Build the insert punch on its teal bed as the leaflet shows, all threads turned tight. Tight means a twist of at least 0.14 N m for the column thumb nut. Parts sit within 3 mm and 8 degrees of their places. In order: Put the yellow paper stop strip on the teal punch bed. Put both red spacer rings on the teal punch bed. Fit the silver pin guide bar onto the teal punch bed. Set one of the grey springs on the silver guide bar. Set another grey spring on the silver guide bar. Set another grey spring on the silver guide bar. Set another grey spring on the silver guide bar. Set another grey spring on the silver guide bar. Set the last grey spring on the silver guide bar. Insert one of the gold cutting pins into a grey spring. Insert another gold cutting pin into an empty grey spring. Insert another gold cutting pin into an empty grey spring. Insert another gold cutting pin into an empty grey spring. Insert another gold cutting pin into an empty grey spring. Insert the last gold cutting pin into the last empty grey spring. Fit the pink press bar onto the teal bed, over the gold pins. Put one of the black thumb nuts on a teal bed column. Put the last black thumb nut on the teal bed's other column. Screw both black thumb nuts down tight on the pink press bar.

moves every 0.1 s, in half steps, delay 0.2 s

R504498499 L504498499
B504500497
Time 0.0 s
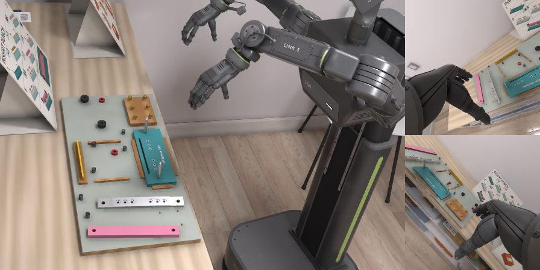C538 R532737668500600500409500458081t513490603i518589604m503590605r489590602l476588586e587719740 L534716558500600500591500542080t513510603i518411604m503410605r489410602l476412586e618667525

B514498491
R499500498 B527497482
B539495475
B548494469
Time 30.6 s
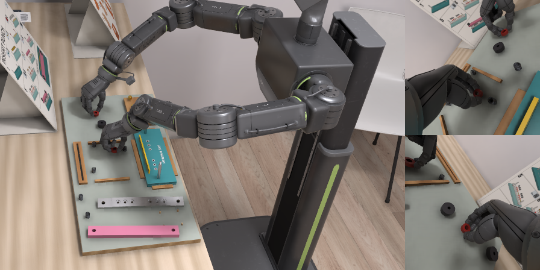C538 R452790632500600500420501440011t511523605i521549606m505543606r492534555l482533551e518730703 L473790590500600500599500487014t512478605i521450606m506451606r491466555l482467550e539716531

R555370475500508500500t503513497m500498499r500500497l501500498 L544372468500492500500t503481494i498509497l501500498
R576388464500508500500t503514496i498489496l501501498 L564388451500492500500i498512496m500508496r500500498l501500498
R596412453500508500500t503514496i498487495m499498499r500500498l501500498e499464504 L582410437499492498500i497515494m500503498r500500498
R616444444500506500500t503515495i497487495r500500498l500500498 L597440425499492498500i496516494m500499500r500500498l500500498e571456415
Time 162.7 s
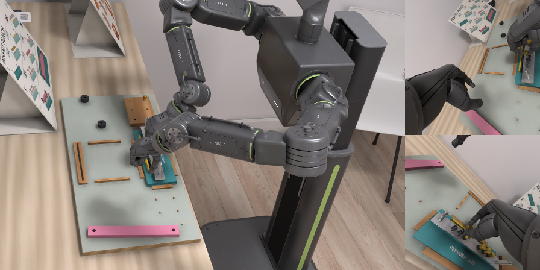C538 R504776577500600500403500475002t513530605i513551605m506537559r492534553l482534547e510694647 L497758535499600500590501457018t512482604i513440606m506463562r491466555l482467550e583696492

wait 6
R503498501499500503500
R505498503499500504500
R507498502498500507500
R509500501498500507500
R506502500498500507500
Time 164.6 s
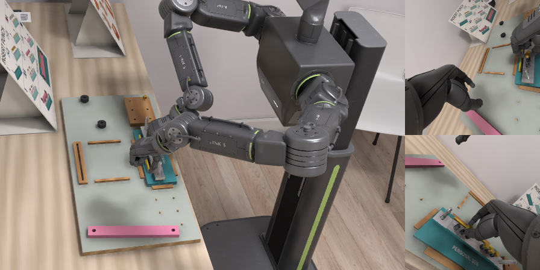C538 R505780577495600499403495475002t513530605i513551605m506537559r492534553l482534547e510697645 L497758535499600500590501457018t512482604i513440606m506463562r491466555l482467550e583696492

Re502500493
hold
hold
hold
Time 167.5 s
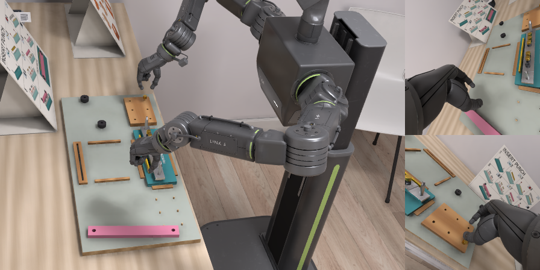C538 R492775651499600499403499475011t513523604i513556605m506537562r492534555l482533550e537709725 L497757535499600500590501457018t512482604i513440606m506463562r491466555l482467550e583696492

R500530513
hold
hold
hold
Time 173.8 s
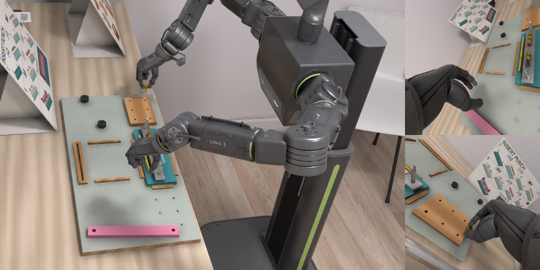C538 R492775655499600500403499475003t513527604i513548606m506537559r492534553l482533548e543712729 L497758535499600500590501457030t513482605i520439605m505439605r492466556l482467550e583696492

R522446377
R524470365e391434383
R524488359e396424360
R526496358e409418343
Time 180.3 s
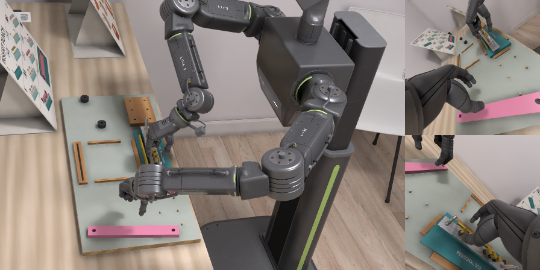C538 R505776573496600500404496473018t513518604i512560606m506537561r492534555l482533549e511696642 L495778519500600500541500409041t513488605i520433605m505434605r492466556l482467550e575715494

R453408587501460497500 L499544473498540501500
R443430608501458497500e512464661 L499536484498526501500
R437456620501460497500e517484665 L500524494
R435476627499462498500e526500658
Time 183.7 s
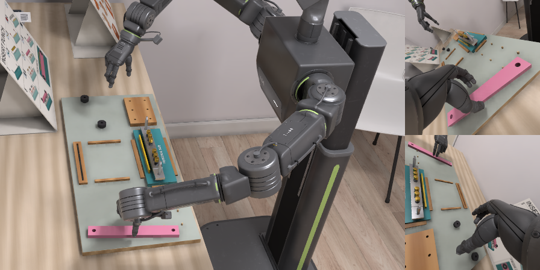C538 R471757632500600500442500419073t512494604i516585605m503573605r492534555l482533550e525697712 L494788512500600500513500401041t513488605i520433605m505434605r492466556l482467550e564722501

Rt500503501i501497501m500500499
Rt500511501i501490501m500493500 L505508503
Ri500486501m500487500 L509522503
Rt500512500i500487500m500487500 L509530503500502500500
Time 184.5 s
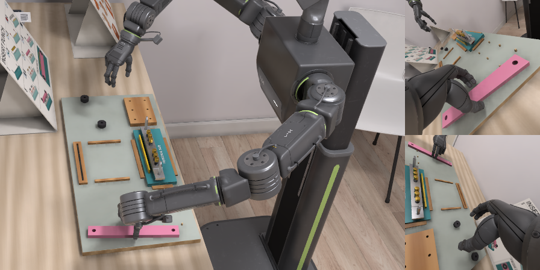C538 R471757632500600500442500419057t512504604i520573605m505574605r492534555l482533550e525697712 L495792512500600500512500401041t513488605i520433605m505434605r492466556l482467550e564724502

Rt500503500i500499500m500499500r500500499l500500499 L503500501
Rt500501500i500497500m500497500r499500500l501500500
Rt500504500l501500500
Rt500504500m500495500r500500501l500500501
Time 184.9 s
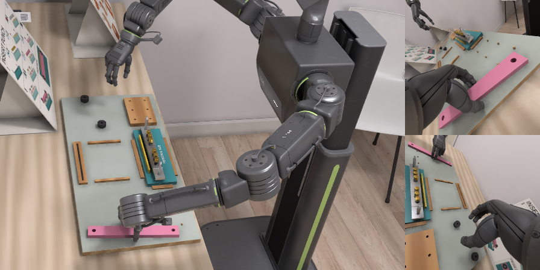C538 R471757632500600500442500419041t512513605i520566605m505567605r492534555l482533550e525697712 L495794512500600500512500401041t513488605i520433605m505434605r492466556l482467550e564725502

Rt500504500m500499500r501500500l500500499
Ri500498500m500499500r500500498 Lt500494500i500505500m500505500
Rt500501500i500499500m500499500r500499500l500501500
Rr500500501l500500501 Li500505500m500505500
Rr500500501 Lt500495500i500505500m500505500
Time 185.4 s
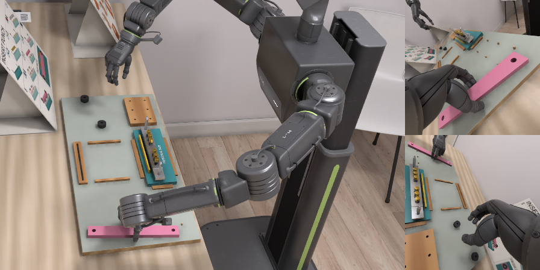C538 R471757632500600500442500419031t513518605i520561605m505562605r492534555l482533549e525697712 L495794513500600500512500401040t513487605i520434605m505434605r492466556l482467550e563725502

Ri500501500 Li500505500m500505500
Lt500501500i500505500m500501500
Lt500493498i500503499m500503499r500500499l500500499
Lt501484496i499506499m500506498r500500497l501500498
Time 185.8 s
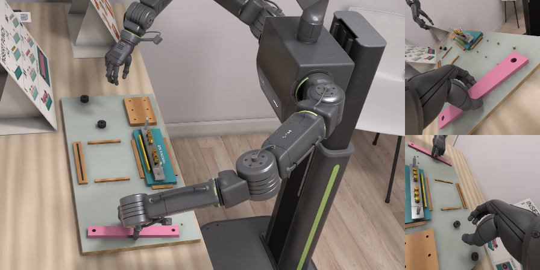C538 R471757632500600500442500419030t513518605i520560605m505561605r492534556l482533550e525697712 L495794513500600500512500401029t513482605i520440606m505440606r492466556l482467550e563725502

Lt502477493i499508497m500509496
Lt502479494l501500498
L503488501501498502500t502479494i499511497m499511496r500500498l501500498
L503468501501494502500r500500498
L504444505500484500500r500500498l500500498
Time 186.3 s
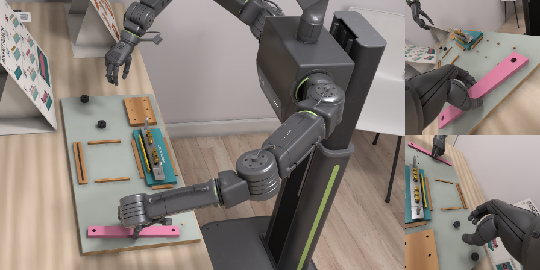C538 R471757632500600500442500419031t513518605i520561605m505561605r492534556l482533550e525697712 L495794512500600500512500401027t513480604i520441605m506441605r492466553l483467548e564725502

L503426509500470500500e534454470
L504418520500458500500i499510498m500510497r500500498l500500498e545448464
L506418532502450499500e551446464
L508426542502448499500
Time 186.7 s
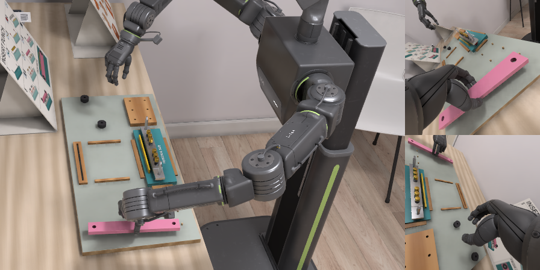C538 R471757632500600500442500419031t513518605i520561605m505561605r492534556l482533550e525697712 L495787513500600500519500402027t513480604i520441605m505441605r492467551l482467546e567722499

L509436552503448501500r500499498l500499498
L509448558503448501500
L510458566503446501500
L508468573500446500500
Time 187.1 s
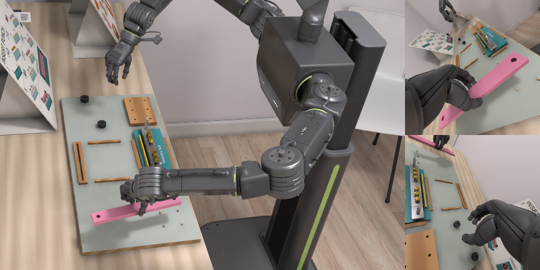C538 R471757632500600500442500419031t513518605i520561605m505561605r492534556l482533550e525697712 L496776518500600500545500411027t513480604i520441605m505441605r492467549l482467545e575713493

L508474582500446500500r500499499l500499500e505450503
L510482587500448500500
L513488595503448501500e485452513
L514492603503448501500e474468517
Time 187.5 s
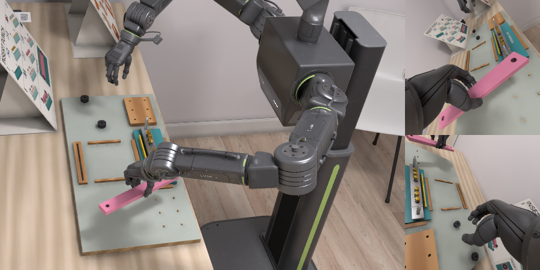C538 R471757632500600500442500419031t513518605i520561605m505561605r492534556l482533550e525697712 L496770529500600499569499427027t513480604i520441605m505441605r492466548l482466543e580707492

L515494607503446501500e463488521
L514496609503446501500r499499499l500499499e452494527
R503500501 L511496608503446501500
L508496607503446503500
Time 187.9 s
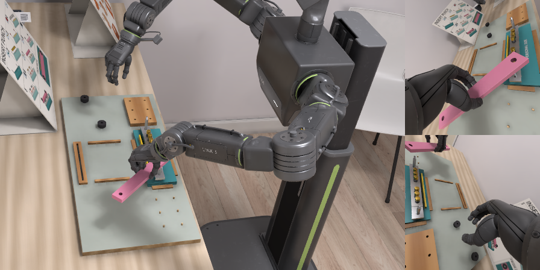C538 R471757632500600500442500419031t513518605i520561605m505561605r492534556l482533550e525697712 L498769544501600499586499449027t513480604i520441605m505441605r492465547l482465543e577701494

L510496604503446503500
L508496599503446503500
L510496594503446501500
L510498585503446501500e417494581
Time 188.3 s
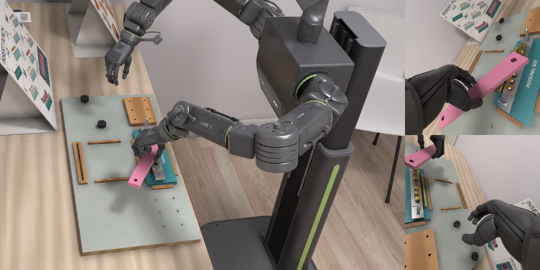C538 R471757632500600500442500419031t513518605i520561605m505561605r492534556l482533550e525697712 L499769561501600499597499476027t513480604i520441605m505441605r491464547l481464542e567701499

L510498579501446502500e422478587
L509500577501452502500e426464599
L510502581501460502500e433456607
L510508573500472500500e445456605
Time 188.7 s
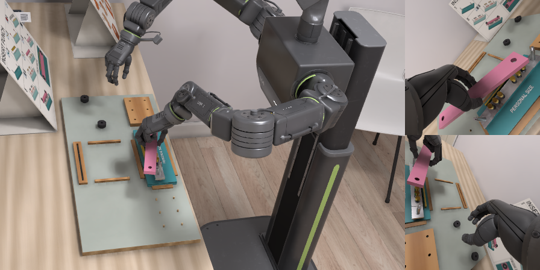C538 R471757632500600500442500419031t513518605i520561605m505561605r492534556l482533550e525697712 L500769575500600500600500505027t513480604i520441605m505441605r491464547l481464542e554700511

L507516552500482500500e462470580
L505518528e477484552
hold
hold
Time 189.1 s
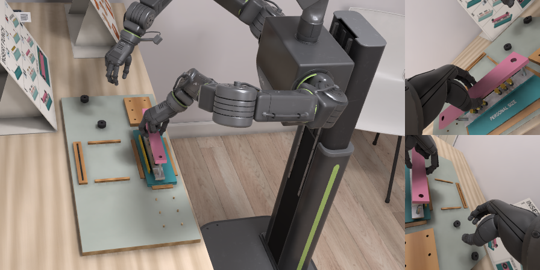C538 R471758632500600500442500419031t513518605i520561605m505561605r492534556l482533550e525697712 L501770587500600500597500523027t513480604i520441605m505441605r491464547l481464542e545694526

L504502499
hold
hold
hold
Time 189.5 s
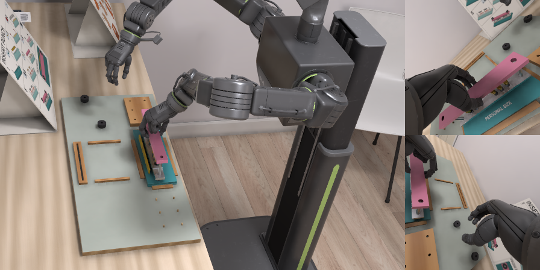C538 R471757632500600500442500419031t513518605i520561605m505561605r492534556l482533550e525697712 L502772588500600500597500525027t513480604i520441605m505441605r491464547l481464542e544693529

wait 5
L502498499501500496500
L500498500502500493500
L500498500501500489500
L500500500501500489500
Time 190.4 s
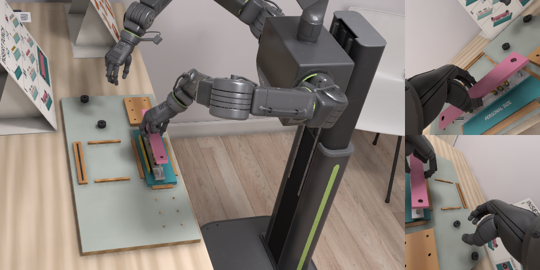C538 R471758632500600500442500419031t513518605i520561605m505561605r492534556l482533550e525697712 L502772588500600500597500525027t513480604i520441605m505441605r491464547l481464542e544693529

L500504500
L502506499
L502508499501500497500
L502510499
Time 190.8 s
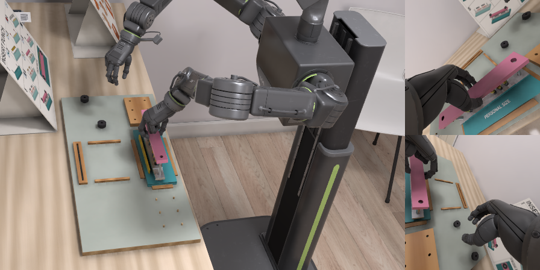C538 R471758632500600500442500419031t513518605i520561605m505561605r492534556l482533550e525697712 L501772589506600501597494525027t513480604i520441605m505441605r491464547l481464542e543693529

L502512499i498511497
L502512499
L502512499
L503512497
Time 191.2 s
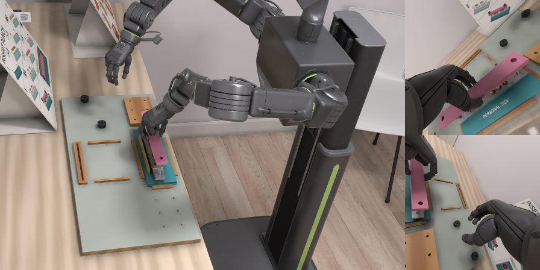C538 R471758632500600500442500419031t513518605i520561605m505561605r492534556l482533550e525697712 L501774589507600501597493525027t513480604i520441605m505441605r491464547l481464542e543695529

L503514497
L503516497
L502514499
L502514499
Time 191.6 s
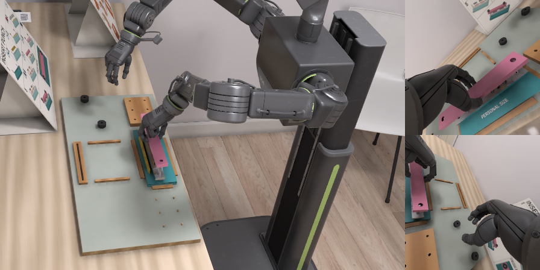C538 R471758632500600500442500419031t513518605i520561605m505561605r492534556l482533550e525697712 L501777589507600501597493525027t513480604i519441605m505441605r491464547l481464542e542696529

L504510499
L504506499
hold
hold
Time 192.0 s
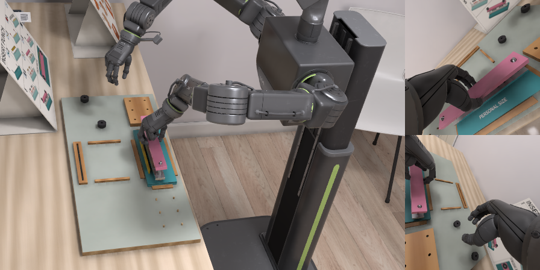C538 R471758632500600500442500419031t513518605i520561605m505561605r492534556l482533550e525697712 L501779589507600501597493525027t513480604i519441605m505441605r491464547l481464542e542698530

hold
hold
hold
L503500497
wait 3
R482516510501496502500t500497500i500502500m500503500 Lt501484496i499508498m500507498
R460538526501490502500i500503500 Lt500494499i500503499m500503499
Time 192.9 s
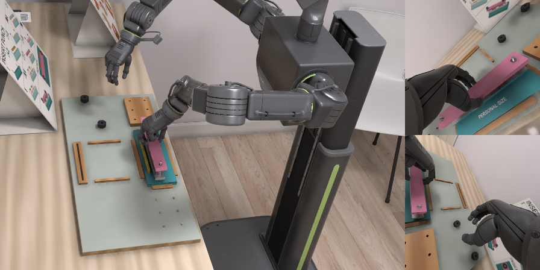C538 R471758632500600500442500419031t513518605i520561605m505561605r492534556l482533550e525697712 L501780589507600501597493525027t513480604i519441605m505441605r491464547l481464542e542698530

R434562543500486500500m500503500 Lt500501500i500499500m500499500
R417578553500482500500 Lt500501500i500499500m500499500
R407588561500480500500 L501498497t500502500i500498500m500498500
R403592562501478502500 Lt500502500i500498500m500498500
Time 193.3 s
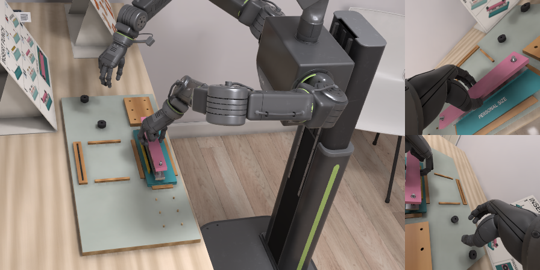C538 R465764636500600500446500416036t512515605i520564605m505564605r492534556l482533550e524700711 L501780589507600501597493525029t513482604i520440605m505440605r491464547l481464542e542698530

R405590563501480502500 Lt500506500i500495500m500495500r500501501l500501501
R412584559501482502500 L502496499m500495500l500502502
R436570543501486502500 L504482499i500496500r500500504l501502505
R462552525 L504464499500502500500r500501504l501501503e508474497
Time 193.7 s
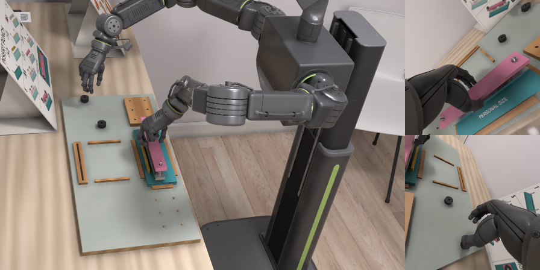C538 R449778646501600500456501410036t512515605i520564605m505564605r492534556l482533550e518712706 L501780588507600501597493525037t513486604i520436605m505436605r491465547l481465543e542698529

R485530511 L503432495501510502500r500501506l501502503e520454485
L502406487501522502500t499500500l500501504e536438469
L501394466501534504500r500500504
L497396442499542504500r500500502
